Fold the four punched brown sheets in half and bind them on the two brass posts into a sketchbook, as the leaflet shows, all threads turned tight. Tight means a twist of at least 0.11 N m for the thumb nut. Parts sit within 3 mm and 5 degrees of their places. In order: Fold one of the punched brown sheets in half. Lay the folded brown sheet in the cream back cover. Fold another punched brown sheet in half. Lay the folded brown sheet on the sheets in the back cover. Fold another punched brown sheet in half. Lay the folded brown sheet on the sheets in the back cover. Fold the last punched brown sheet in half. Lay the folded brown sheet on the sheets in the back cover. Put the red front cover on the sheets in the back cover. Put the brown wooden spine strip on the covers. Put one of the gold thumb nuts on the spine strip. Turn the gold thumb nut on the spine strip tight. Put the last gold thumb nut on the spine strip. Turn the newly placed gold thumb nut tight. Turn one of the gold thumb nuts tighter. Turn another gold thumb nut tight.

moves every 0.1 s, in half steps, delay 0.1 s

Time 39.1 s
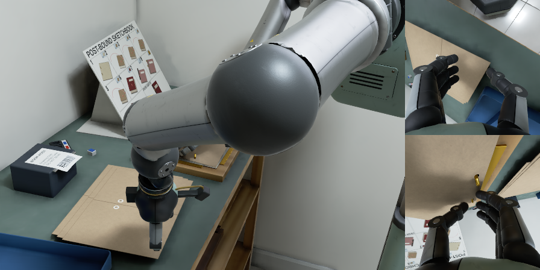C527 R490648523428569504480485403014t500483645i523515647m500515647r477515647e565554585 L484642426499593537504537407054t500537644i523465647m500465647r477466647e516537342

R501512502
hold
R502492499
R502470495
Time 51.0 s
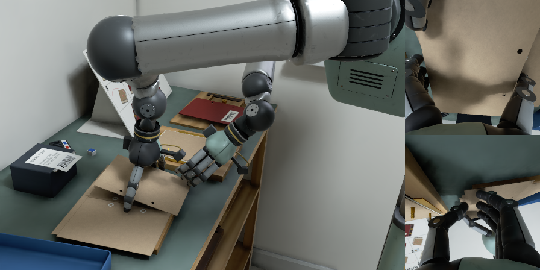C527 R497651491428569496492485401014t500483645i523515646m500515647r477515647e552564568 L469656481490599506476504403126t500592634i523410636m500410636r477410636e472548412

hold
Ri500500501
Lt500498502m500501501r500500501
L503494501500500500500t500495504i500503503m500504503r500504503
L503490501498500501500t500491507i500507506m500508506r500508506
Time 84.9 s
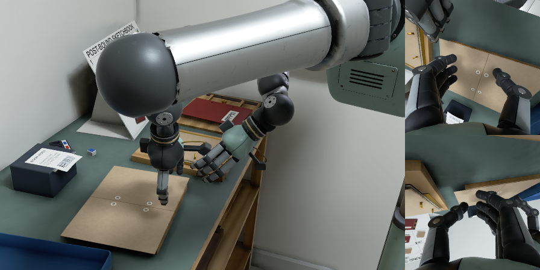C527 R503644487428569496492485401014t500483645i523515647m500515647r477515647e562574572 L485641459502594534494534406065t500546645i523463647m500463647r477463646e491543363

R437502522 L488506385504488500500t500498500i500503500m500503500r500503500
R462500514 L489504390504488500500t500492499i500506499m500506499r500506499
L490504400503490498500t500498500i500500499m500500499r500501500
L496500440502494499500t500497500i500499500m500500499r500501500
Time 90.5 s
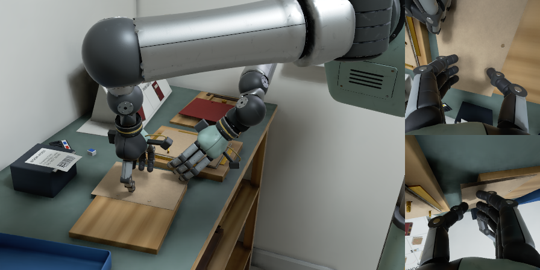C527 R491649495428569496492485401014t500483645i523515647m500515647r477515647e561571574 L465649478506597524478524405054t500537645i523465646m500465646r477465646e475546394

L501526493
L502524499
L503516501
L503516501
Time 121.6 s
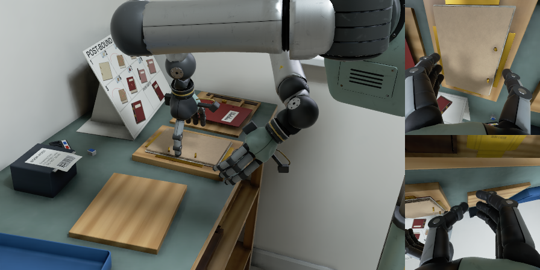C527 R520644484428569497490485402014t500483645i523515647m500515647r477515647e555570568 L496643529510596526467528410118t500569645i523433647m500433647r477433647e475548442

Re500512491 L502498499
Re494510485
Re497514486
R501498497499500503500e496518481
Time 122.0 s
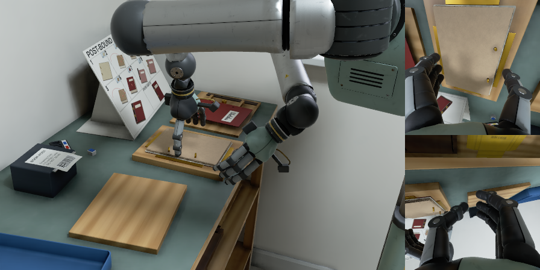C527 R520644484428569497490485402014t500483645i523515647m500515647r477515647e555571566 L496643528510596526467528410118t500569645i523433647m500433647r477433647e476548442

R502498499e502532478
Re506530483
Re506524485
Re508528486
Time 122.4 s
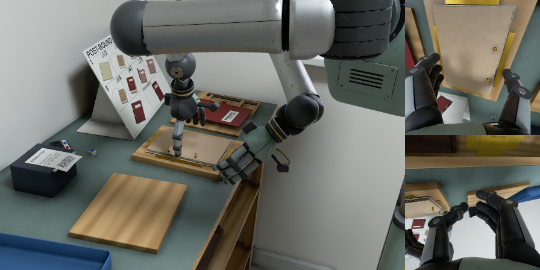C527 R520644484428569496491485402014t500483645i523515647m500515647r477515647e555577561 L496643529510596526467528410118t500569645i523433647m500433647r477433647e475548442

R502500499e514532488
R502498499e520536491
R503496510495502503500e565552535 L499492494
R502494529486502508500e616550584 L496484484498500501500
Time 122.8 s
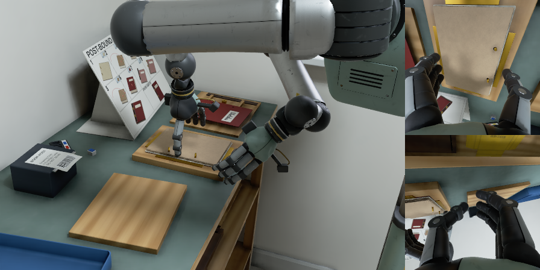C527 R520644485428569495490483402014t500483645i523515647m500515647r477515647e561585562 L496643528510596526467528410118t500569645i523433647m500433647r477433647e475548441

R506494543480500509500e623520601 L495480482497498502500
R508494543480498509500e593484592 L496480481497498502500
R506494540479498507500e568464577 L495480480497500502500
R505492550477500508500e566450578 L487480461497500502500
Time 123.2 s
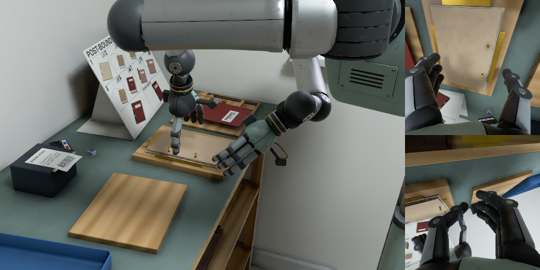C527 R520643494424563486491469405014t500483645i523515647m500515647r477515647e582585581 L494638524508597524467525409118t500569645i523433647m500433647r477433647e474544438

R504490576477500508500e591438584 L482486430496496500500e487480448
R505488596479498503500e621430586 L477492405496494500500
R505488603484498495500e619422573 L475494397494496501500
R504490605488496486500e592408558 L475494395494496501500
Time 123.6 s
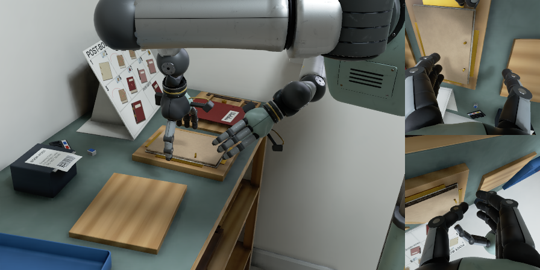C527 R520641514422559477492455411014t500483645i523515647m500515647r477515647e604571597 L489637505507598520470521407118t500569645i523433647m500433647r477433647e472541422

R500490603494494476500e551398542 L476494399497496502500
R498494607499496469500e529402532 L472496397496494500500
R499496608501498465500e512412521 L474496396496494500500
R499498608505498463500 L475494397496496500500
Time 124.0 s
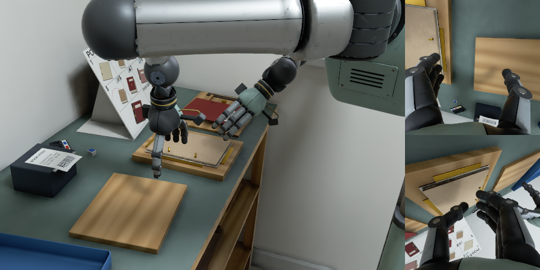C527 R520639536436572473485454412014t500483645i523515647m500515647r477515647e614551605 L483636483505598518474519405118t500569645i523433647m500433647r477433647e473539402

R499498608508498461500 L475494395494496501500
R499502608510500460500 L475496395494494501500
R496506608513502461500 L475494397495494503500
R495508606513502463500 L479496418497496502500
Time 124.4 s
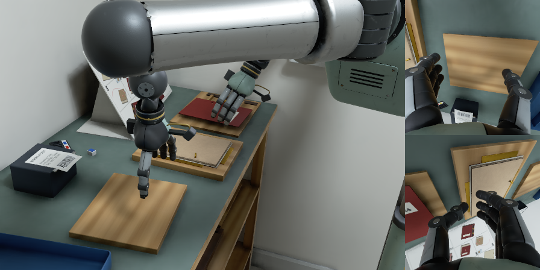C527 R521641560458588478474465410014t500483645i523515647m500515647r477515647e610540606 L477635460503599515477515404118t500569645i523433647m500433647r477433647e480537381

R496508603515502462500e431466491 L491498459
R494510604515504462500e418466484 L499498489
R494514604516504463500
R495516601518504467500
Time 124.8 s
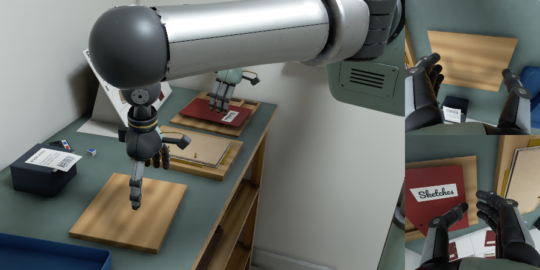C527 R521644583484598488464483408014t500483645i523515647m500515647r477515647e595535603 L476635455503599514478514404118t500569645i523433647m500433647r477433647e482537377

R496516599519504473500
R498512579516504480500
R499506539
hold
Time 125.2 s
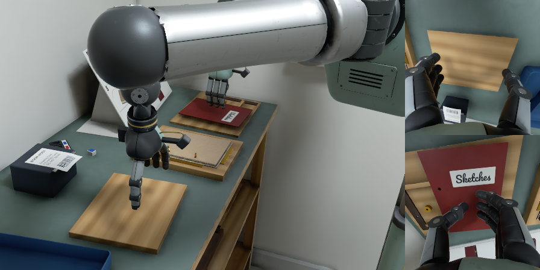C527 R520646599499600497460497408014t500483645i523515647m500515647r477515647e585534600 L476634455503599514478514404118t500569645i523433647m500433647r477433647e482537377

hold
R502498499
hold
hold
R500500500
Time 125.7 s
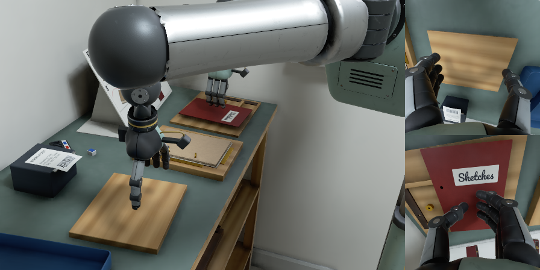C527 R520646600499600498460498408014t500483645i523515647m500515647r477515647e584535599 L476634455503599514478514404118t500569645i523433647m500433647r477433647e482537377

R501500502
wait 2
R502498499
hold
Rt500489504i500511503m500511503r500511503
Rt500461504i500533504m500533505r500533505
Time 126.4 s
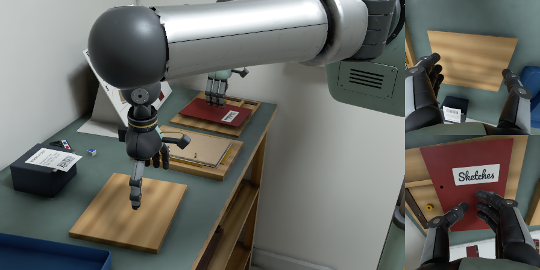C527 R520647600499600498460498408014t500483645i523516647m500515647r477515647e584535599 L476634455503599514478514404118t500569645i523433647m500433647r477433647e482537377

Rt500434493i500568493m500566494r500566494
Rt500429480i500569483m500566486r500566486
Rt500448478i500547482m500548482r500548482
Rt500470482i500525485m500526485r500526485
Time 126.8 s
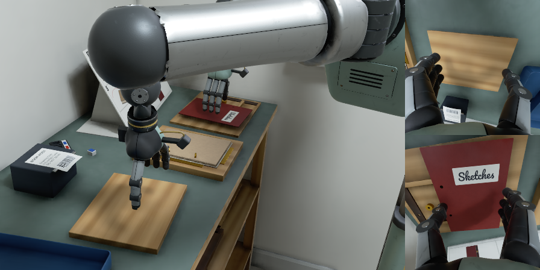C527 R520646600499600498460498408126t500419640i523584641m500581643r477581643e584535599 L476634455503599514478514404118t500569645i523433647m500433647r477433647e482537377

Rt500485489i500513491m500515489r500515489
Rt500493494i500508494m500509493r500509493
hold
Rt500497497
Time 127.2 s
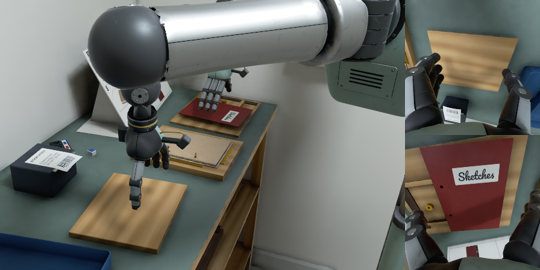C527 R520646600499600498460498408126t500399627i523602629m500601630r477601630e584535599 L476634455503599514478514404118t500569645i523433647m500433647r477433647e482537377

R500510500t500503503i500497502m500497502r500497502
R497534502t500505504i500494503m500495503r500495503
R495546503t500506505i500495503
R497540502t500506505i500496502m500495503r500495503
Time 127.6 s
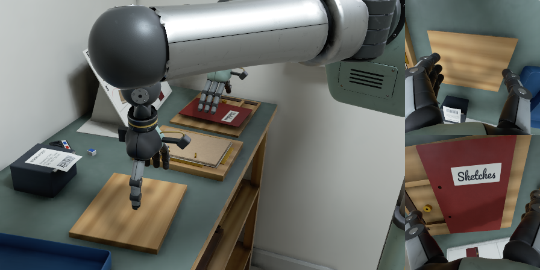C527 R519651600499600498460498408126t500401628i523598632m500598632r477598632e581539598 L476634455503599514478514404118t500569645i523433647m500433647r477433647e482537377

R499530503t500501501i500499500m500500499r500500499
R502520499t500506504i500496502m500497502r500497502
R502510499t500502501i500498501m500498501r500498501
R502504499t500503502i500499501
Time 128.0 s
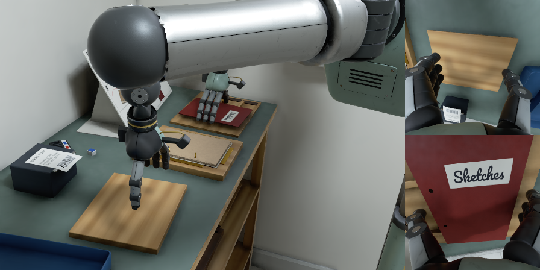C527 R518658601499600498460498408126t500406632i523594634m500595633r477595633e580542597 L476634455503599514478514404118t500569645i523433647m500433647r477433647e482537377

Rt500507504i500497502m500496502r500496502
Rt500498498i500499500m500501500r500501500
Rt500501501i500498501m500498501r500498501
Rt500496499i500501500m500500499r500500499
Rt500498499i500501500m500499500r500499500
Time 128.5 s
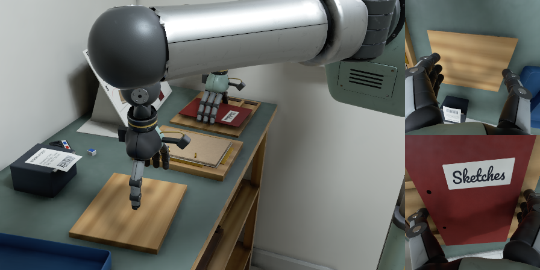C527 R518658601499600498460498408126t500406633i523593635m500592635r477592635e580542597 L476634455503599514478514404118t500569645i523433647m500433647r477433647e482537377

R504496500
hold
Rm500501500r500501500
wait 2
Rt500501502i500498501m500496503r500496503
Rt500505504i500495503m500493505r500493505
Rt500509507i500491506m500490507r500490507
